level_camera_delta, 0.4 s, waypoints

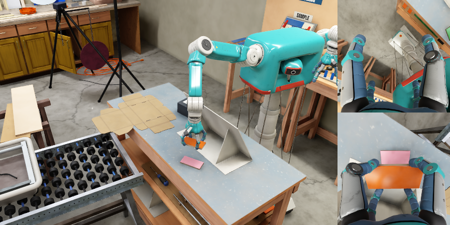R 124 922 1178, 1 100 0, -28 1 96, 74, tips 0 -45 123, 46 0 123, 0 42 123, -42 0 123. L 767 651 1343, 0 100 0, -90 0 -43, 126, tips 0 73 123, 73 0 123, 0 -73 123, -73 0 123. Base. Camera 1067, 0 54 84, 100 0 0

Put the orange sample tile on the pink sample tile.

R499584502500500500485t500521495i467496492m503473493r528496492 L498499501500500500500
